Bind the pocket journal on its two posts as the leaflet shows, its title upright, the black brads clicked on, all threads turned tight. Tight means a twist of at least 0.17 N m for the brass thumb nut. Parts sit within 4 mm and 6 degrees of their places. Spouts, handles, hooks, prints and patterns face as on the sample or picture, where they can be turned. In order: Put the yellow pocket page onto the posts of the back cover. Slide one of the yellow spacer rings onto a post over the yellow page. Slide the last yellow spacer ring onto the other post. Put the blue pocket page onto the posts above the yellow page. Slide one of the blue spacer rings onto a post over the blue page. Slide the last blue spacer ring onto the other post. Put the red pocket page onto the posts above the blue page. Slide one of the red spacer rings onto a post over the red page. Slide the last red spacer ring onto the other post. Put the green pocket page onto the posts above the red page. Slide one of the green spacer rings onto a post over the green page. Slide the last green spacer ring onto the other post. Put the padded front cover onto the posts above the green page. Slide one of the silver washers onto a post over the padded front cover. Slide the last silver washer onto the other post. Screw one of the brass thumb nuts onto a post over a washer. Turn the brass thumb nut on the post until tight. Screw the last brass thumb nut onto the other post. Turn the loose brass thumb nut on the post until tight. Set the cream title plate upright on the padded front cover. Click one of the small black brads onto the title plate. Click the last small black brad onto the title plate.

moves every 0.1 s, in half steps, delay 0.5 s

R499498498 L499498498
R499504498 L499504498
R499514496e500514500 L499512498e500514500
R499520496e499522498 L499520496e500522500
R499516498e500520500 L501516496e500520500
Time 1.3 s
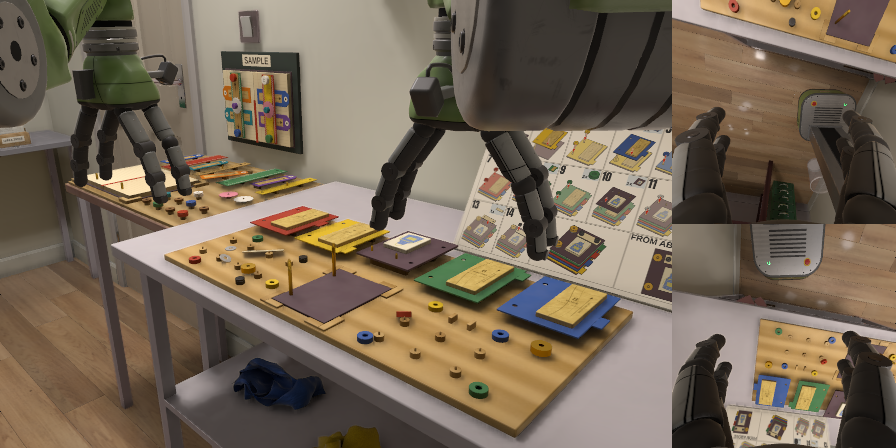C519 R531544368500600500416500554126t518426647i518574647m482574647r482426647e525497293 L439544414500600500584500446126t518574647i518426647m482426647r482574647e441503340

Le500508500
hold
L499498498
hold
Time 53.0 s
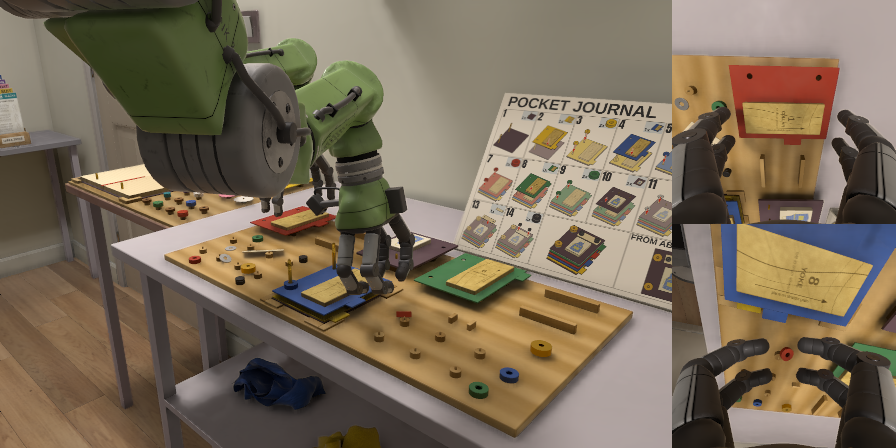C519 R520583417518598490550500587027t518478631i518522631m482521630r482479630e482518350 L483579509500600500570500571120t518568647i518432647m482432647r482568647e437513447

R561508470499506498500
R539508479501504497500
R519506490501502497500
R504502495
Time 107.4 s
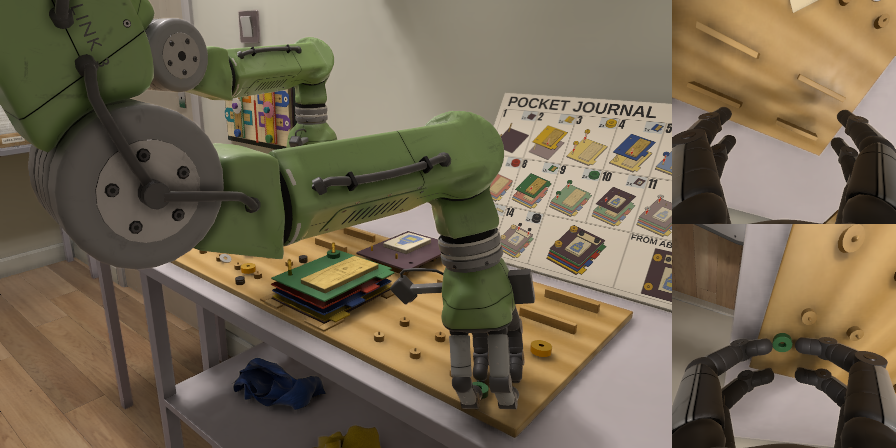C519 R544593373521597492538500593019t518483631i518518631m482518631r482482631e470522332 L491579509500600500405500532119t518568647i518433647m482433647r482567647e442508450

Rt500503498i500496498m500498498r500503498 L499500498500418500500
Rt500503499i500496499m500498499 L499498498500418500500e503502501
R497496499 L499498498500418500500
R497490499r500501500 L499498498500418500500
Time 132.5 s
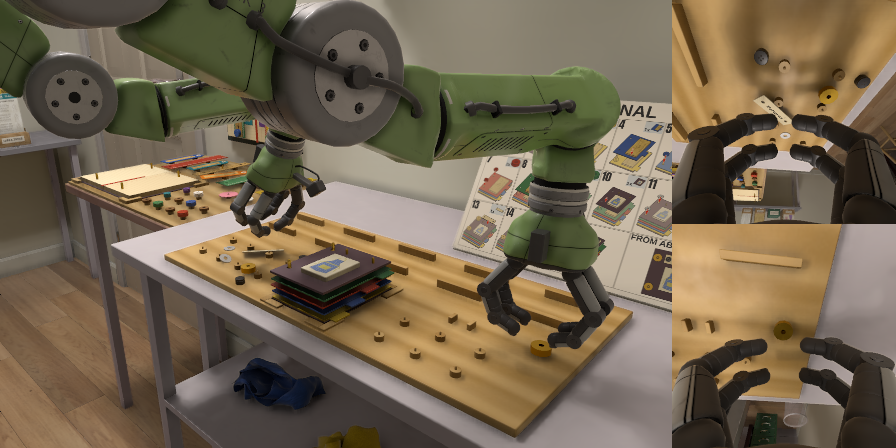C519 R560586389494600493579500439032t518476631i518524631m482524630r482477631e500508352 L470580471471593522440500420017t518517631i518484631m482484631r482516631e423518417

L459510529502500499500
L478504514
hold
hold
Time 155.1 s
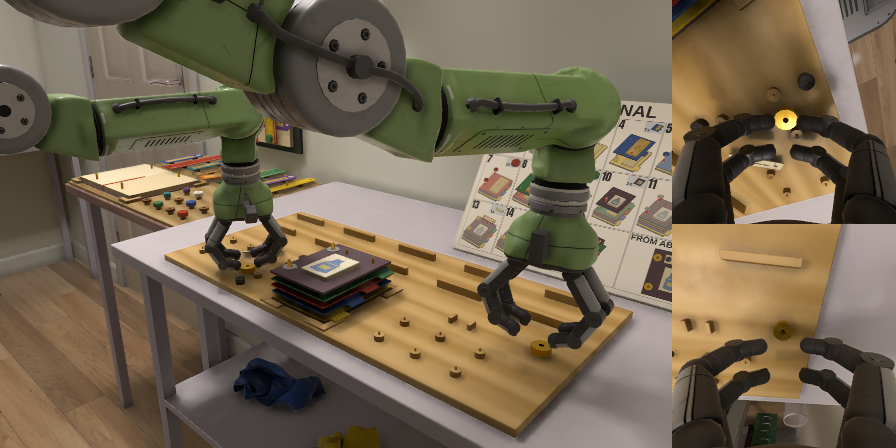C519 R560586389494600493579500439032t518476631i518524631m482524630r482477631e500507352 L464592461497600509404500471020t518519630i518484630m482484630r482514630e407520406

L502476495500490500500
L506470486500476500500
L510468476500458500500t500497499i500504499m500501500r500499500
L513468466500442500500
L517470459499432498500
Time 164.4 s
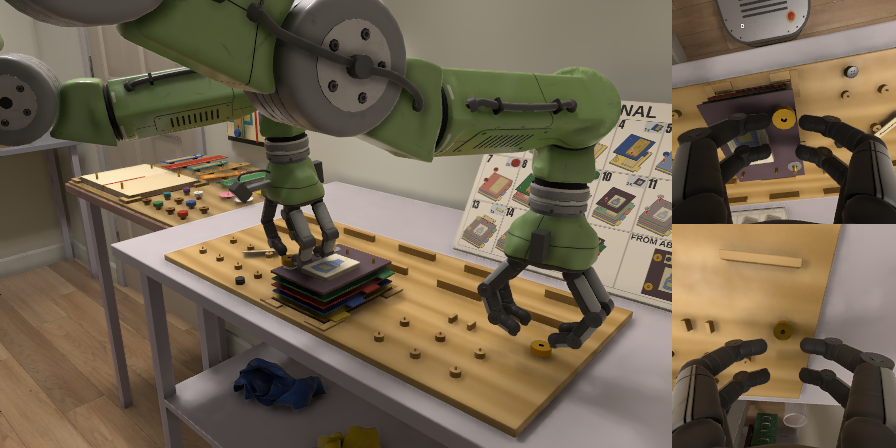C519 R560586389494600493579500439032t518476631i518524631m482524630r482477631e500507352 L488579437506600506435500576027t518522631i518479631m482479630r482521630e411518409

L483498493500384500500
L484498491500384500500
L484500488501384502500
L490500485500384500500
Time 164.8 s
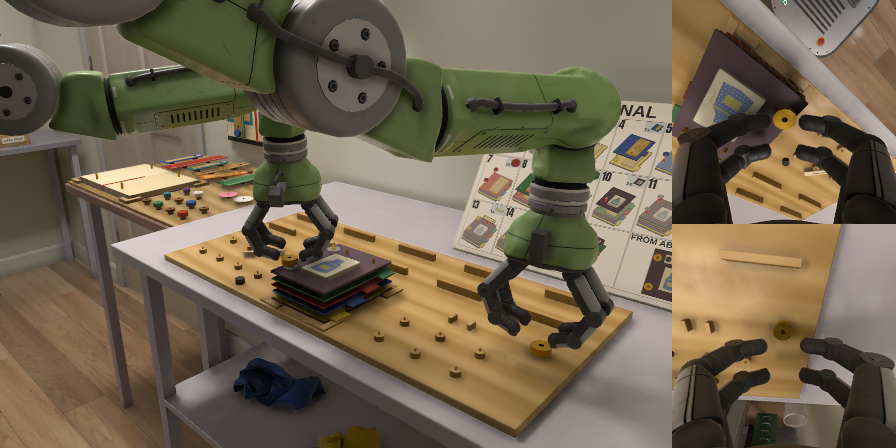C519 R560586389494600493579500439032t518476631i518524631m482524630r482477631e500507352 L485579438500600508400500502027t518522631i518479631m482479630r482521630e412515409

L493498483500384500500
L495498482500384500500
L498500483500384500500
L502500483500386500500
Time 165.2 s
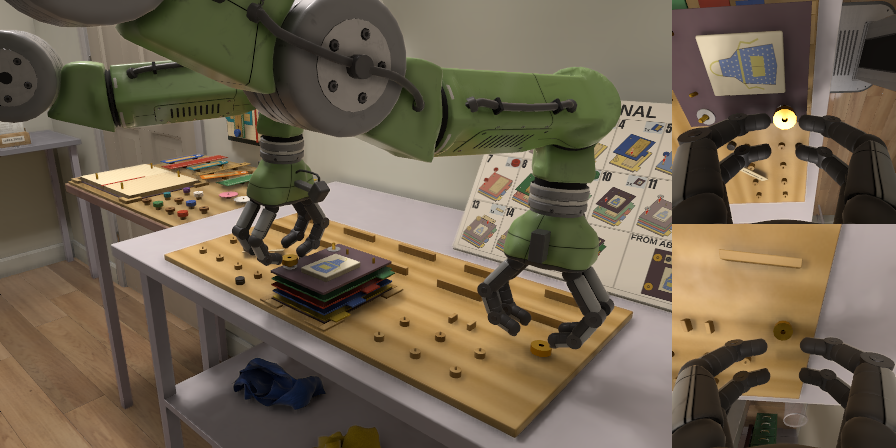C519 R560586389494600493579500439032t518476631i518524631m482524630r482477631e500507352 L481579437493600505433499426027t518522631i518479631m482479630r482521630e412511409

L505500484500394500500
L502500490500432500500
L500500496500474500500
hold
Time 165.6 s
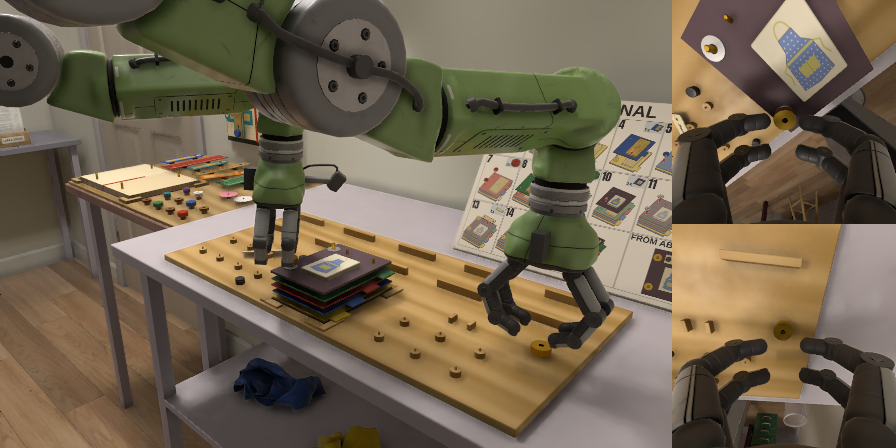C519 R560586389494600493579500439032t518476631i518524631m482524630r482477631e500507352 L480579433491600499511500401027t518522631i518479631m482479630r482521630e413507409

L498498501500500500500
L498498501t500496499i500503499m500502500r500498500
L497500499500508500500t500494499i500506499m500508500r500496500
L497500499502516499500t500495500i500505500m500505501r500496501
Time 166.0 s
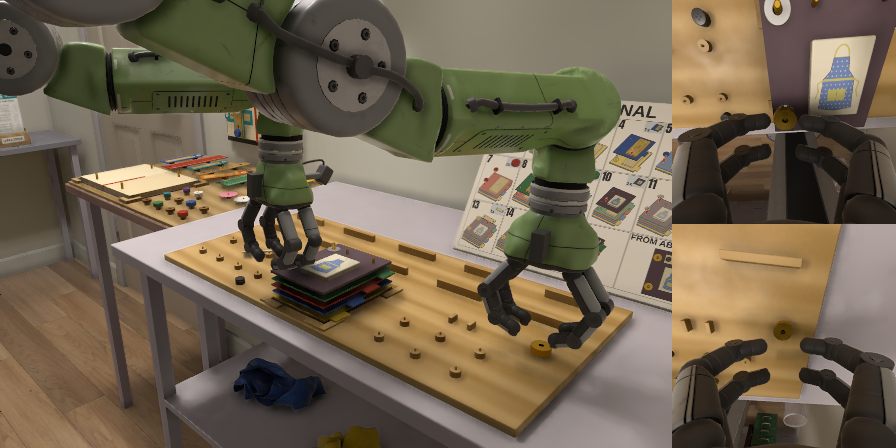C519 R560586389494600493579500439032t518476631i518524631m482524630r482477631e500507352 L481580431494600494566500425027t518522631i518479631m482479630r482521630e413504409

L498498501502520499500t500502500i500505500m500505500r500496500
L496500502500520500500i500499500m500505500r500495500
L496500502500518500500r500495500
L498500501500522500500t500497499i500505498m500504498r500497498
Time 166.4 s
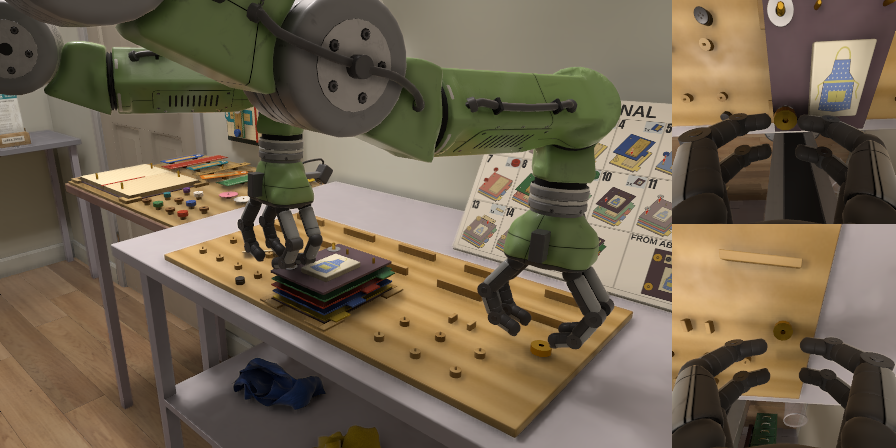C519 R560586389494600493579500439032t518476631i518524631m482524630r482477631e500507352 L481579431494600494566500425024t518520631i518480631m482480630r482520630e413504409

L497498504500542500500t500494498i500508497m500504497r500496497
L496498509500566500500i500508497r500497498
L495500512500588500500t500496499
L497500515500604500500
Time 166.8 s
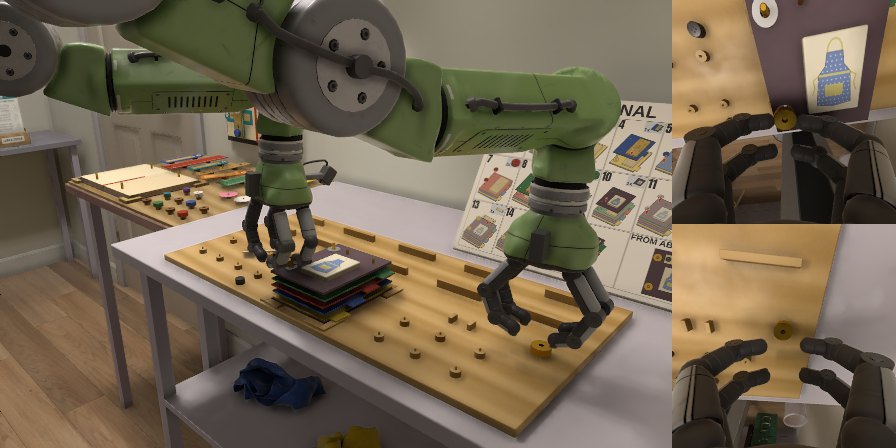C519 R559586389494600493579500439032t518476631i518524631m482524630r482477631e500507352 L481580431493600495555500417022t518520630i518482631m482487631r482515630e413505409

L500502516500612500500
L503502514500612500500
L506502515500612500500
L509502513500612500500
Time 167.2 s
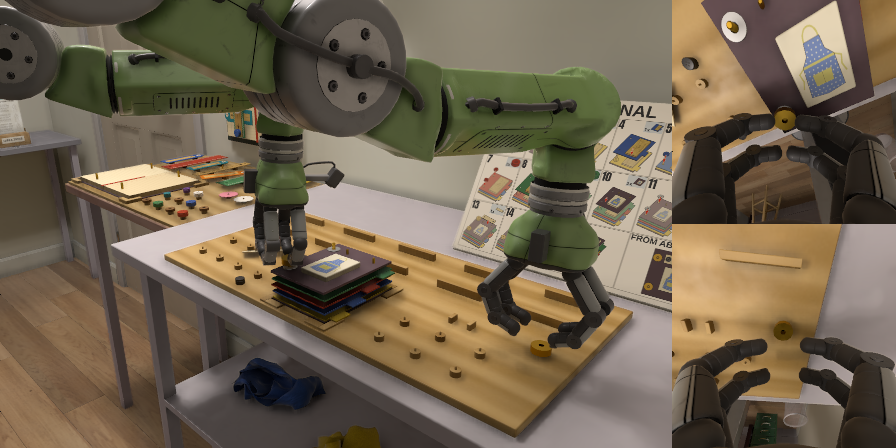C519 R560586389494600493579500439032t518476631i518524631m482524630r482477631e500507352 L480579433492600498521500402019t518518630i518483631m482491628r482510628e413505409

Re500498500 L512502510502612499500e496524497
L513500507502612499500
L514500504502612499500
L514502501500612500500
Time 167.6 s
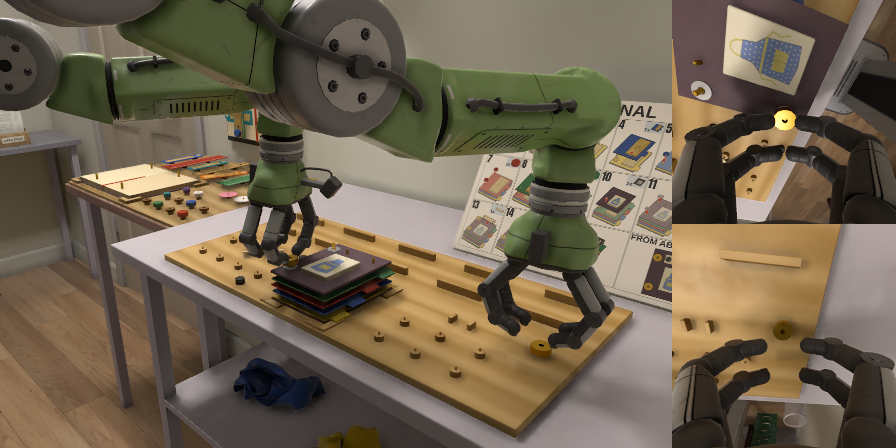C519 R560586389494600493579500439032t518476631i518524631m482524630r482477631e500507352 L481579436493600504445500417018t518518630i518483631m482491628r482510628e413508409

L514502497500612500500
L515500494500612500500
L513500491502612499500
L512500489502612499500
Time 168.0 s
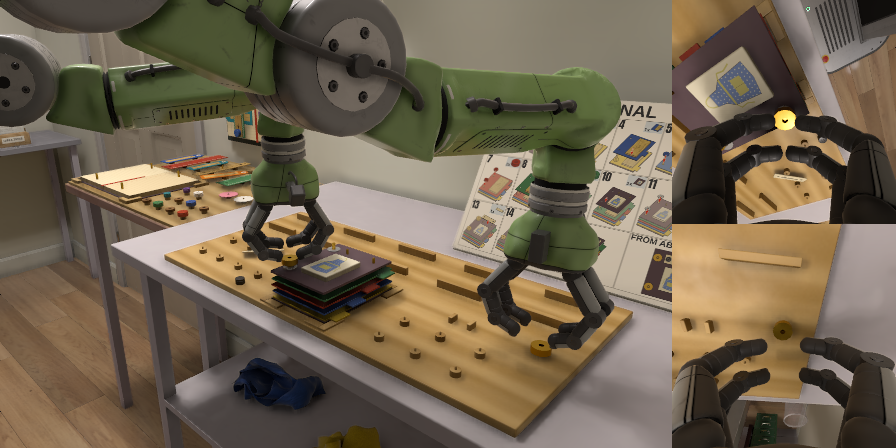C519 R560586389494600493579500439032t518476631i518524631m482524630r482477631e500507352 L484579438499600508401500484018t518518630i518483631m482491628r482510628e412512409

L509502486500612500500t500496498i500508496m500502499r500499499
L505502484499612498500
L500500484499612498500t500494498i500511496m500504499r500496499
L498500483500612500500
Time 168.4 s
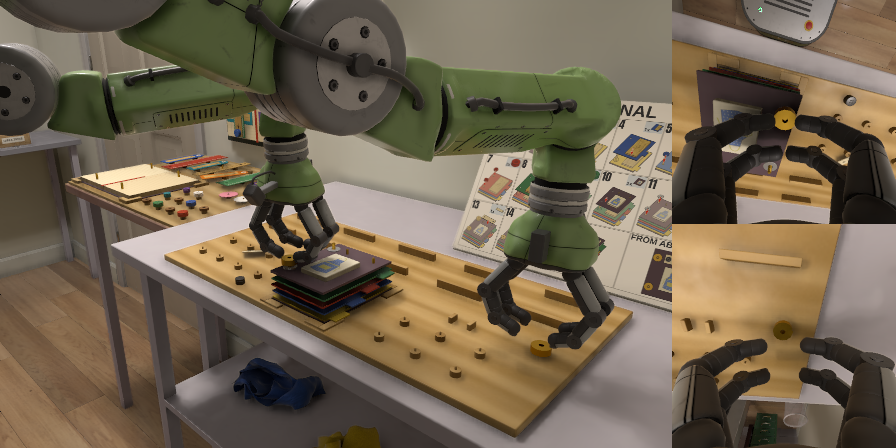C519 R560586389494600493579500439032t518476631i518524631m482524630r482477631e500507352 L487579437505600506421500561018t518518630i518483631m482491628r482510628e411515409

L493500483500612500500t500493497i500513495m500504499r500496499
L491502484500612500500t500492496i500514493m500504498r500496498
L489502488500612500500
L485502490500612500500t500491495i500516492m500505497r500495497
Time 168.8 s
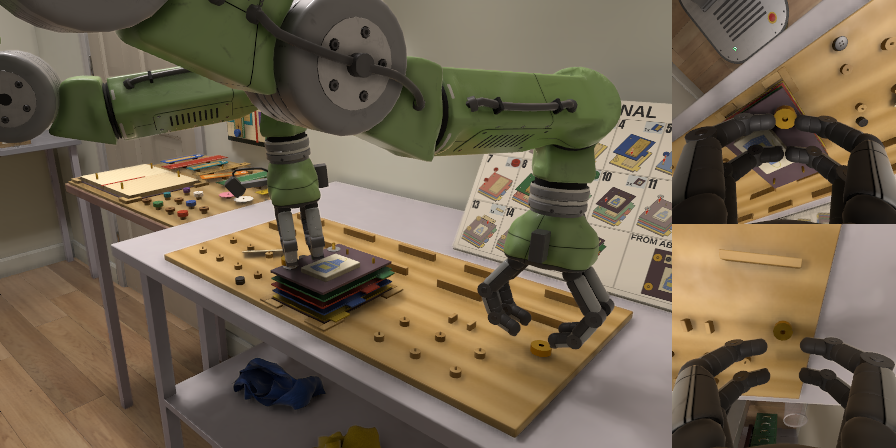C519 R560586389494600493579500439032t518476631i518524631m482524630r482477631e500507352 L489579434509600501491500600018t518517630i518484630m482493627r482509627e411517409

L485502492497614499500
L484502495497612499500t500490495i500517491m500506496r500493496
L484502500500612500500i500518491m500507496
L483502502500606500500t500489494i500519489m500508495r500492495
